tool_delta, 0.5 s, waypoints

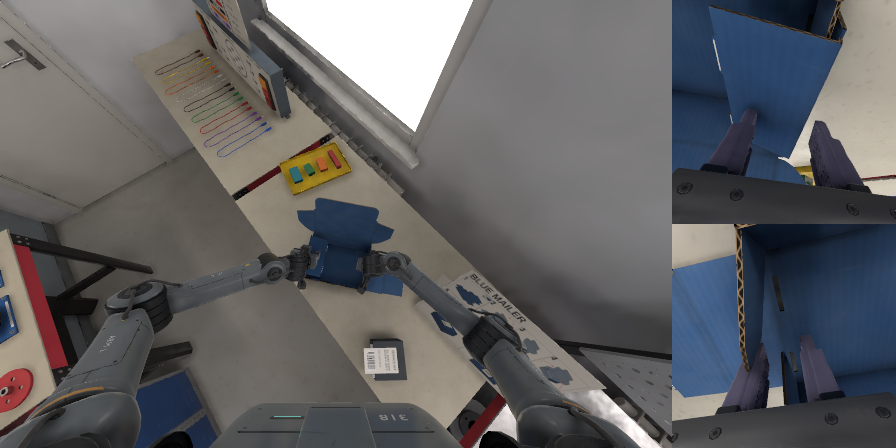R 129 928 166, 4 99 13, -97 1 22, 34. L -101 875 220, 12 88 46, -97 1 23, 54. Base. Head 0 69. Camera 966, 0 93 36, 100 0 0

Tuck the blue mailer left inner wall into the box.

R510499504500507500500 L503502502499501501499
